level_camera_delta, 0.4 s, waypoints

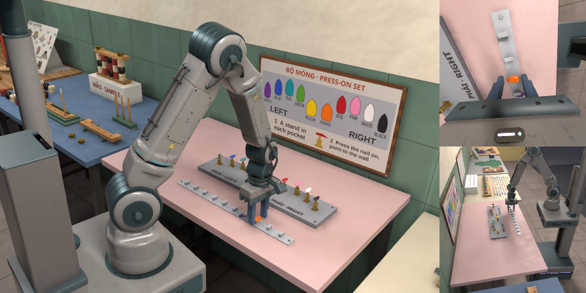R 116 735 998, 0 100 0, -77 1 -63, 38. Base. Camera 1581, 0 45 89, 100 -1 0

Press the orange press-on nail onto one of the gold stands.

R500500499500500500462 B500500499
